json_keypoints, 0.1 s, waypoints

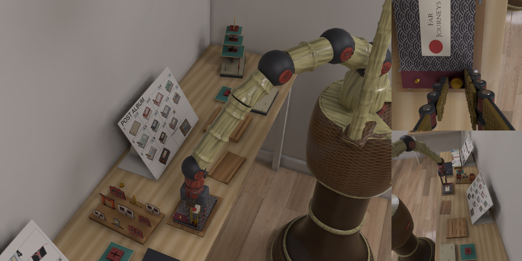R 325 649 49, -1 0 -100, -96 -30 1, 26. Base. Camera -338 1459 1447, 46 -57 -67, -79 -62 -1
{"arm": {"points": [326.0, 649.4, 169.2, 347.0, 655.7, 49.1, 303.1, 642.0, 49.4]}, "base": [0.0, 0.0, 0.000]}

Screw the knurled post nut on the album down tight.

{"arm": {"points": [326.1, 650.2, 169.5, 344.5, 661.9, 49.2, 306.3, 636.2, 49.7]}, "base": [0.0, 0.0, 0.001]}
